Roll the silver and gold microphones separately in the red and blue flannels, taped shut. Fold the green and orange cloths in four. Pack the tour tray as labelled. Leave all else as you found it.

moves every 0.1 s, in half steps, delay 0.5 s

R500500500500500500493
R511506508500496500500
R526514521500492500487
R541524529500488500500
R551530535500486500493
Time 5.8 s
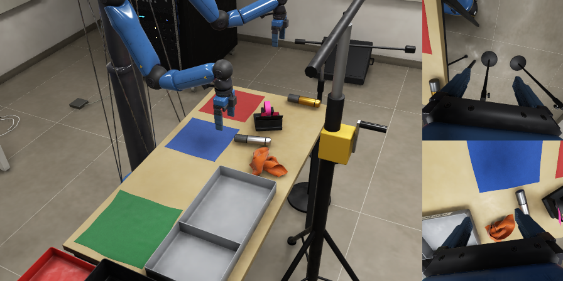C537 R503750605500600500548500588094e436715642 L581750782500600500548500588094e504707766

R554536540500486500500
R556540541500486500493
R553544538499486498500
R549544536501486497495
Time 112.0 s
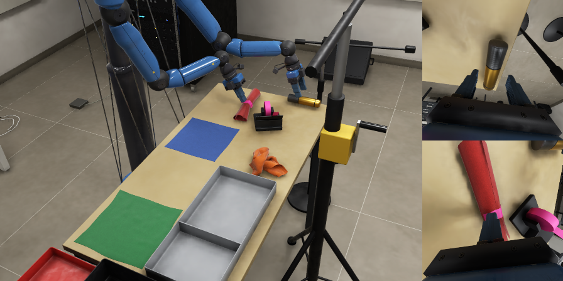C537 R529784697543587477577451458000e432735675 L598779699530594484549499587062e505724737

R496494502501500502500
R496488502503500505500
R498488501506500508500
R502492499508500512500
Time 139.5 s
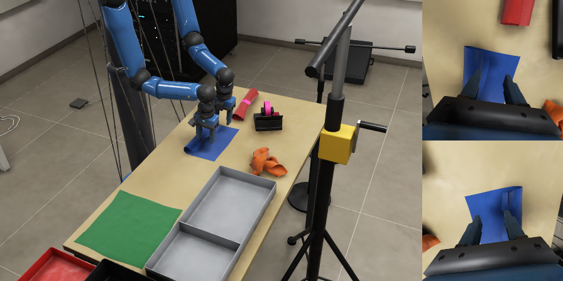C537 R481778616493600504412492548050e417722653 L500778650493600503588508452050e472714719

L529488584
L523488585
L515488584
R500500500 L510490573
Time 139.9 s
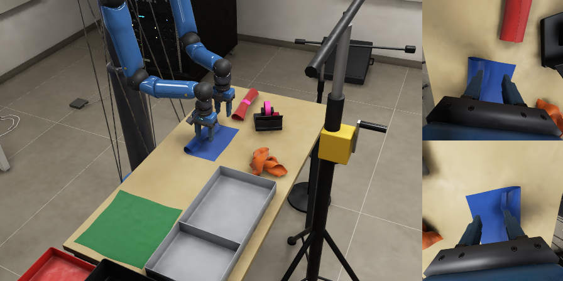C537 R481777617495600503412495548050e414722654 L503774660499600500588501452040e468718729

L507492559
L503496532
L500500509
hold
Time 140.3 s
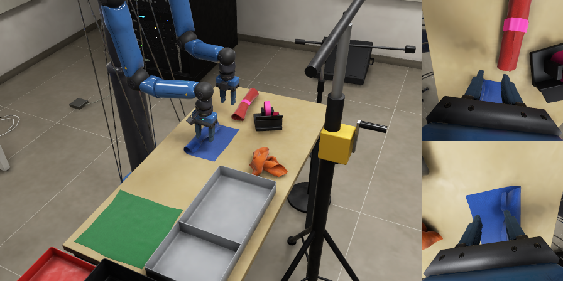C537 R481777617495600503412495548050e414722654 L509771679499600499588500452040e464721742

hold
R499500503498506496500
R499498507497514495503
R498498510497518495500
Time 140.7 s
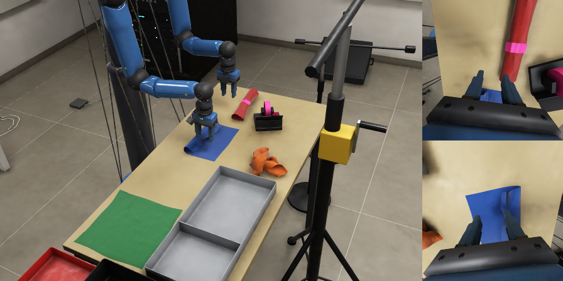C537 R481777617495600503412495548050e414722654 L510770689499600499588500452040e460723750

R498496510496520493500
R498498510496522491500
R497498513496524491500
R497498513496526491500
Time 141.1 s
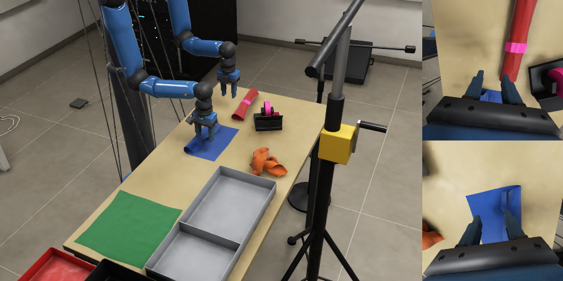C537 R481777617496600502413496550050e414722655 L510770689499600500588500452040e460723750

R497498513496528488500
R496498515496528488500
R496498515496528488503
R495498516498528487500
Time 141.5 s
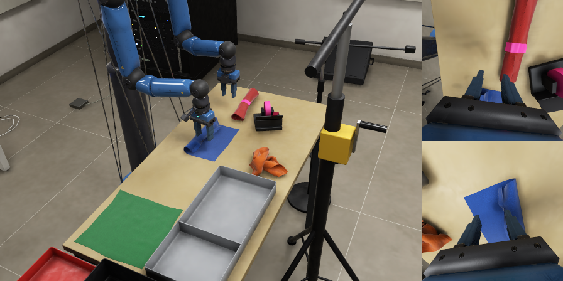C537 R481776619503600499423503564053e409723657 L510770689499600500588500452040e460722750

R495498516498528487504
R496498515498528487500
R496498515498528487505
R494498514498526487500
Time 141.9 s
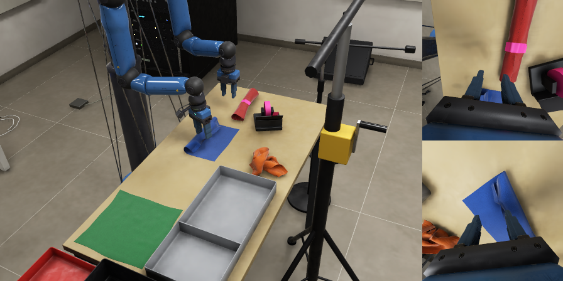C537 R480776622510599495439511579053e403723661 L510770689499600500588500452040e460722750

R494498514500524487500
R493500517502522486500
R493500517502522486500
R493500517504524485500
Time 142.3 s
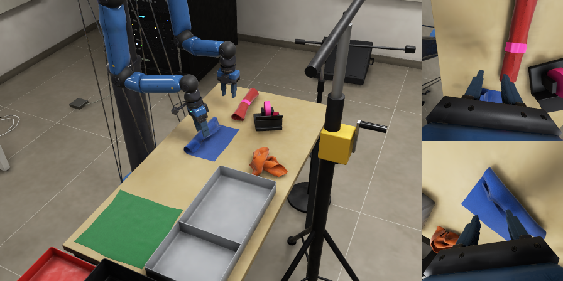C537 R479775626518598490460517590058e396722664 L510770689499600500588500452040e460722750

R491502518505526484500
R490502521504526482500
R488502521504528480500
R488504520505528479500
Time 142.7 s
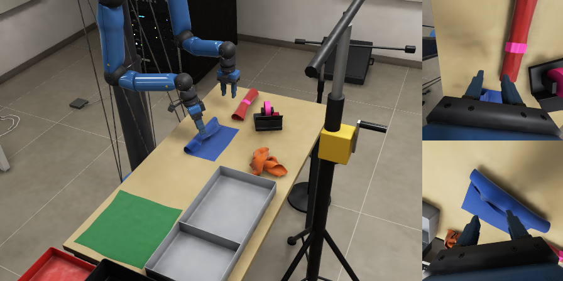C537 R478775629526595486479520596058e389721666 L510770689499600500588500452040e460722750

R488504520507528479500
R488506521507528479500
R488506521505526479500
R488506520504524482500
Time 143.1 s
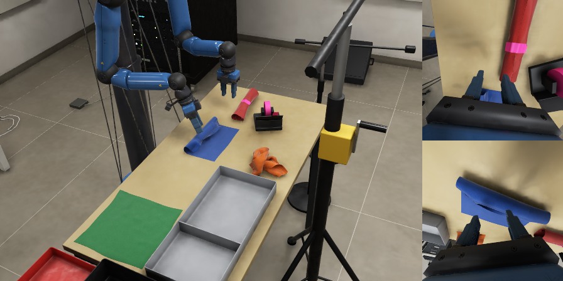C537 R476776634535592482501518598058e380719668 L510770689499600500588501452040e460722750

R488508517505524484500
R491508513505520484500
R493508513504516487503
R493508513504514489500
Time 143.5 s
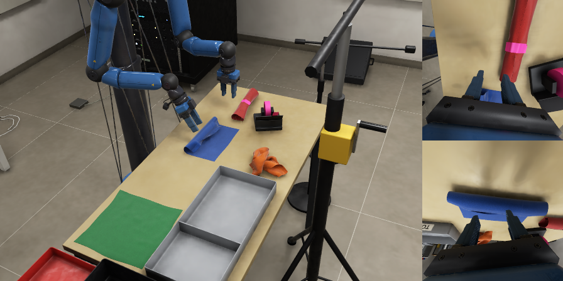C537 R473777638545586478525511596058e370716668 L510770689499600500588500452040e460722750

R496508511503510492500
R501508506502506495500
R502510504
R507512501
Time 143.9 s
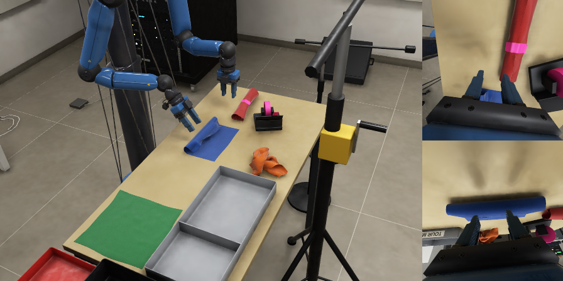C537 R471778642552581473542504591058e363713664 L510770689499600500588500452040e460722750

R511512499
R510512497
R507510496
R505504497
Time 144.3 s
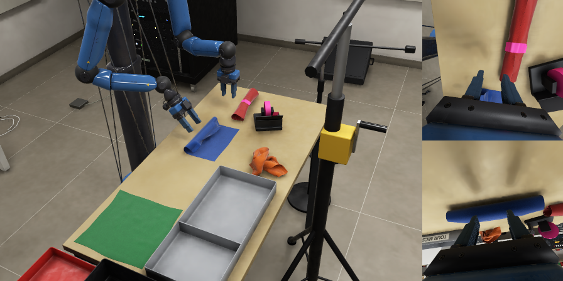C537 R470780644554579470548500588061e361712660 L510770689499600500588500452040e460722750

hold
hold
hold
R502508499
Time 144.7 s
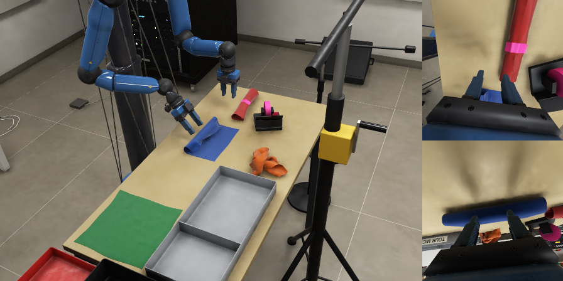C537 R472783643554579470548500588061e364714660 L510770689499600500588500452040e460722750

R505516497
R509510496
R509500496
R513496494500500500497
R516494492500500500496
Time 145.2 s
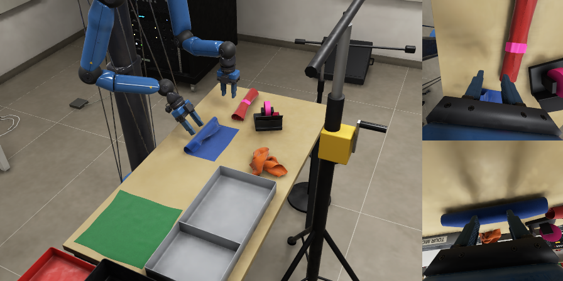C537 R473784643554579471548500588061e364714661 L510770689499600500588500452040e460722750

R516494492500500500509
R516494492
R518494491
R518494491
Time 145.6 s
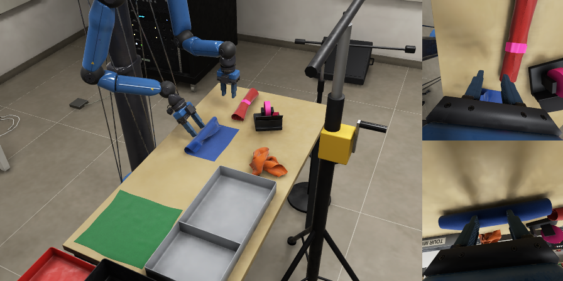C537 R474785642554579471548500588061e366715661 L510770689499600500588500452040e460722750

R515494490
R515494490
R516492492
R516492492
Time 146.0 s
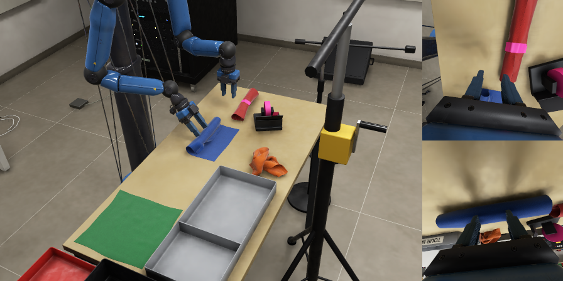C537 R478784640554579471548500588057e369716663 L510770689499600500588500452040e460722750

R516494492
R516498492
R515500490
R513500491
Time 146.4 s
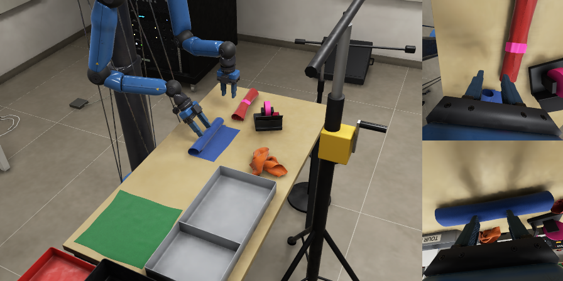C537 R482783638554579471548500588060e372717664 L510770689499600500588500452040e460722750

R514502493
R514502493
R513502491
R512504492
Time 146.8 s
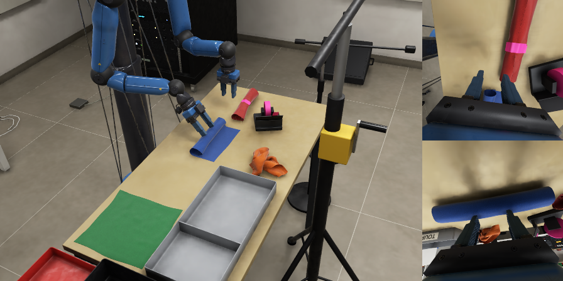C537 R485781636554579470548500588060e376718664 L510770689499600500588500452040e460722750

hold
R501506497
hold
hold
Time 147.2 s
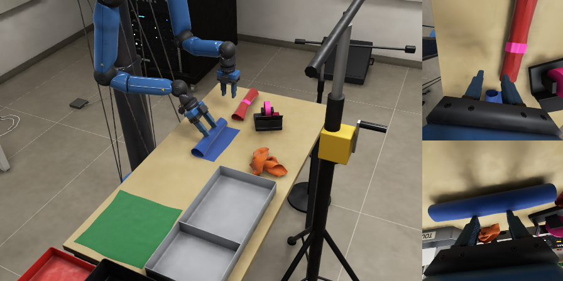C537 R488781635554579471548500588060e379719664 L510770689499600500588500452040e460722750

R496496502
R493486504
R491488504
R484498508
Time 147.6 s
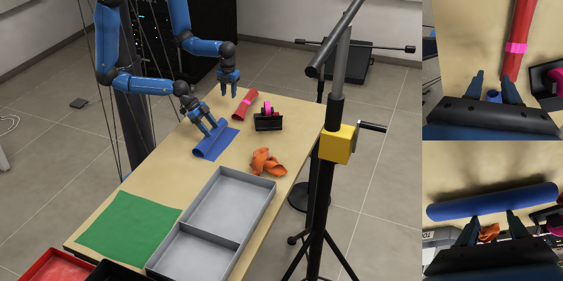C537 R490781634555578471548500588060e380720664 L510770689499600500588500452040e460722750

R480502510
R479504513
R481510512
R482516509
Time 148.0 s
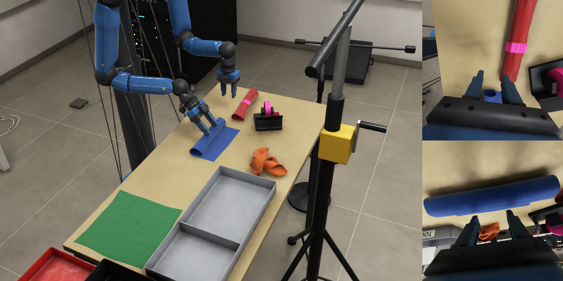C537 R489779634554579471548500588060e380720664 L510770689499600500588501452040e460723750

R486518507
R489516505
R493510504
hold
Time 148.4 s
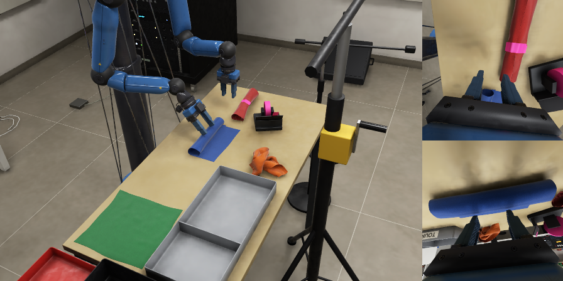C537 R485780637554579470548500588060e376718664 L510770689499600500588500452040e460723750

R502502499
hold
hold
hold
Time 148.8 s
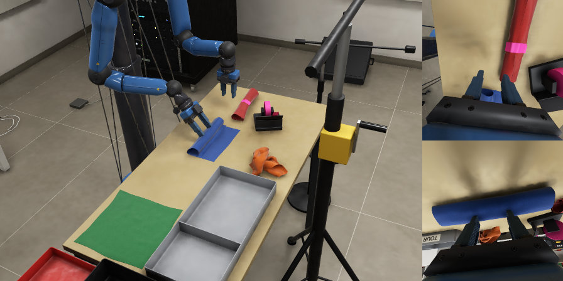C537 R482783638554579471548500588060e373717664 L510770689499600500588500452040e460722750

hold
R496496502
R491494504
R487498506
R486504507
R486510507
R489512505
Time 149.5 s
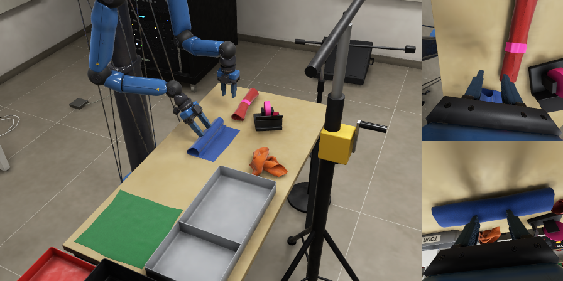C537 R482783638554579471548500588060e373717664 L510770689499600500588500452040e460723750

R499510503
R506508499
R509504496
R508500494
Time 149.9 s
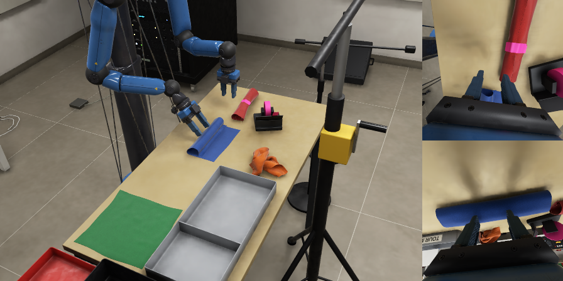C537 R479783639554579470548500588060e370716663 L510770689499600500588500452040e460723750

R511496495
R514494493
R518494491
R518494491
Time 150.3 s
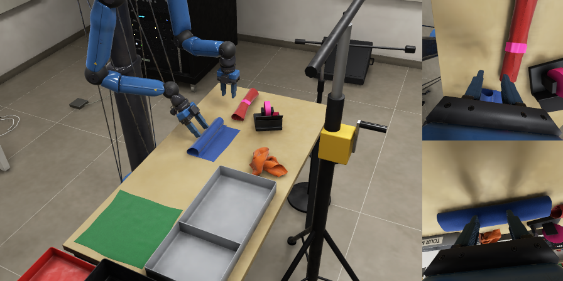C537 R478785640554579471548500588060e370716663 L510770689499600500588500452040e460722750

R515494490
R515492490
R518492491
R518494491
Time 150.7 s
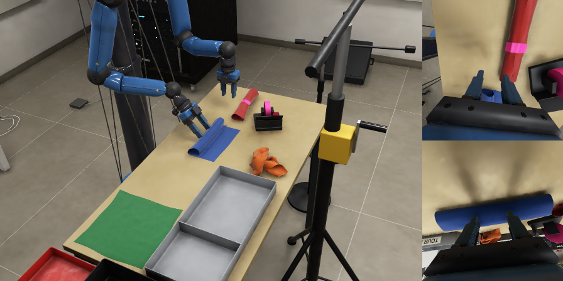C537 R481785639554579471548500588060e373717664 L510770689499600500588500452040e460722750

R515494490
R516494492
R516494492
R516496492
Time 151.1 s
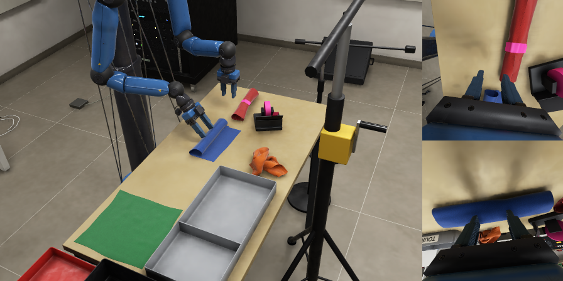C537 R484784637554579471548500588060e376718664 L510770689499600500588500452040e460722750

R516498492
R513500491
R513500491
R514502493
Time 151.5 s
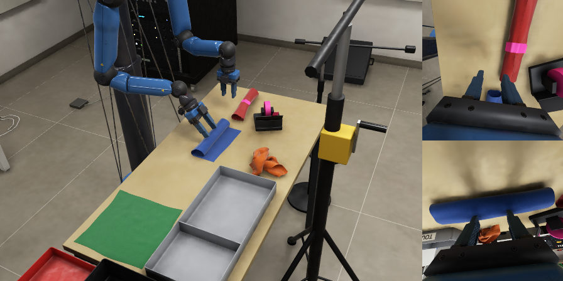C537 R488782635554579471548500588060e379719664 L510770689499600500588500452040e460722750

R514502493
R513502494
R509504496
hold
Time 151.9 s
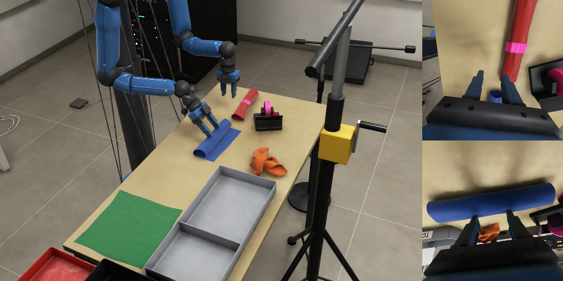C537 R491781633554579470548500588060e382720664 L510770689499600500588500452040e460722750

hold
hold
R494494501
R489486505
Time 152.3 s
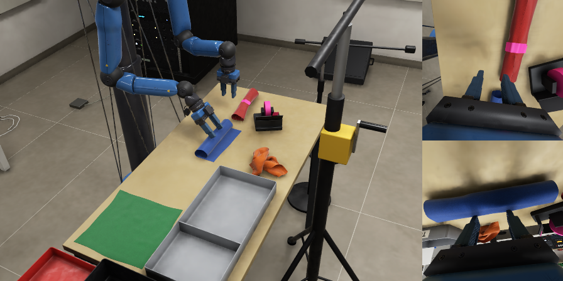C537 R494781631554579470548500588060e386721664 L510770689499600500588500452040e460722750

R486486507
R480496510
R479500513
R483500511
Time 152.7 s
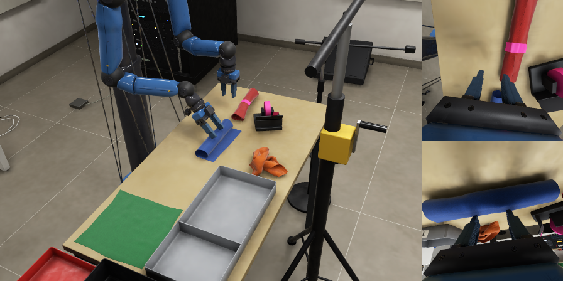C537 R495781631554579470548500588060e386721664 L510770689499600500588500452040e460722750

R489500505
hold
hold
hold
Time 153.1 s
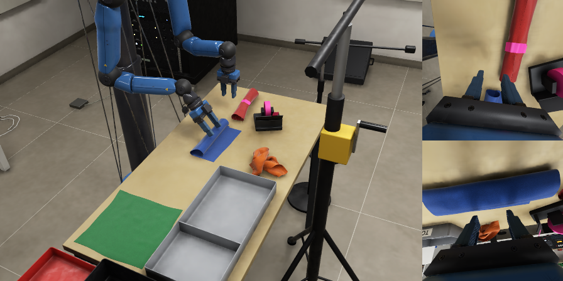C537 R492779632554579471548500588060e382720664 L510770689499600500588501452040e460723750

R500500500
R491502504
R477504512
R471510517
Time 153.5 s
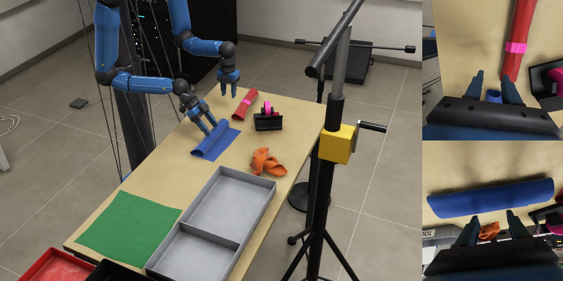C537 R489779634554579470548500588060e380720664 L510770689499600500588500452040e460722750

R472518516
R475522513
R480520510
R492516506
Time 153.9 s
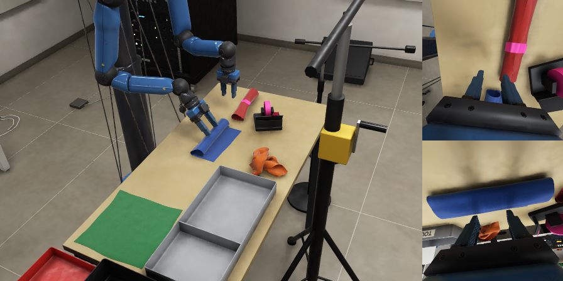C537 R489779634554579471548500588060e379719664 L510770689499600500588500452040e460722750

R502514499
R509508496
R509500496
R509496496
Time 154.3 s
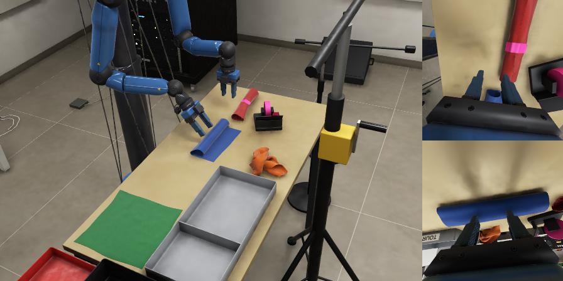C537 R483782637554579470548500588060e374718664 L510770689499600500588500452040e460722750

R513494494
R516494492
R515494490
R515494490
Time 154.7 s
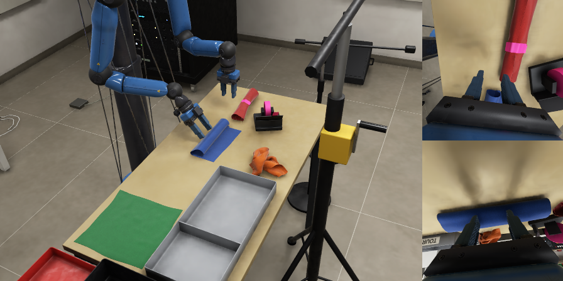C537 R483786638554579471548500588060e374718664 L510770689499600500588500452040e460722750

R518494491
R518494491
R516494492
R516492492
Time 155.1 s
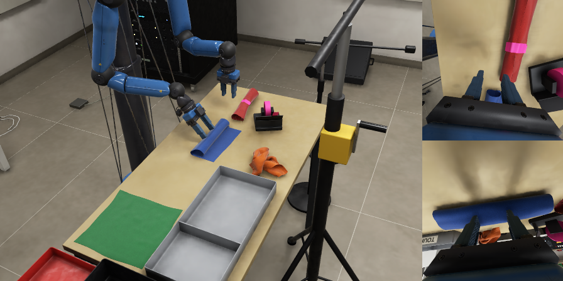C537 R485784636554579471548500588060e377719664 L510770689499600500588500452040e460722750

R517492489
R515494490
R516496492
R516498492
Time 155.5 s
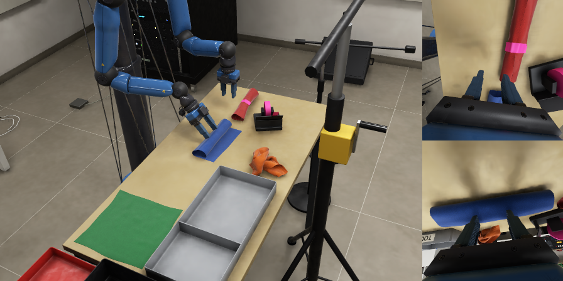C537 R488783635554579471548500588060e380720664 L510770689499600500588500452040e460722750

R516500492
R514500493
R513502491
R513502491
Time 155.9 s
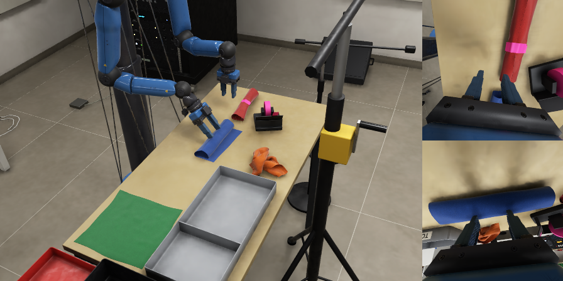C537 R492782632554579471548500588060e383720664 L510770689499600500588500452040e460722750

R514502493
R513502494
hold
hold
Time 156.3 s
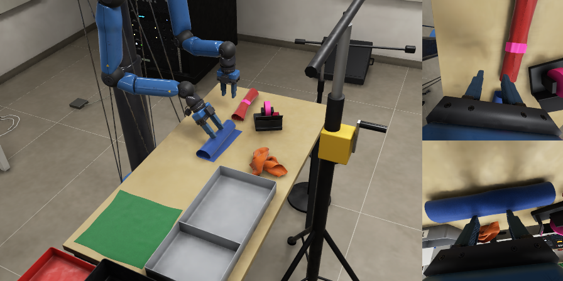C537 R496781631554579471548500588060e387721664 L510770689499600500588500452040e460722750

hold
R498500501
hold
hold
